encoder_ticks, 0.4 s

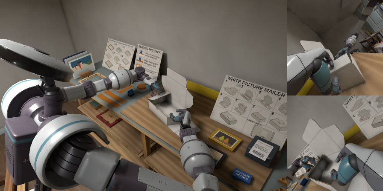R joints 68 51 -70 103 55 -4 87, 732 -45 80, 5 96 -28, 100 -6 -1, 12, tips 25 42 148, 22 99 150, 7 49 79. L joints 78 34 -51 54 134 -83 -91, 810 171 84, -5 -64 -77, 6 77 -64, 24, tips 24 -27 133, 25 -89 135, 8 -54 93. Torso joints 485. Base. Camera -42 -705 938, 52 64 -57, 73 -68 -9
2826,2631,1246,3215,2673,2007,3036,12,25,42,148,22,99,150,7,49,79,2940,2431,1469,2659,3574,1104,1010,24,24,-27,133,25,-89,135,8,-54,93,485,0,0,2048

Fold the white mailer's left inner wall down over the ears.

2819,2624,1239,3198,2668,2028,3028,12,6,42,146,21,98,150,7,49,79,2977,2393,1436,2617,3524,1064,999,25,24,-27,133,25,-90,135,8,-54,93,484,0,0,2048
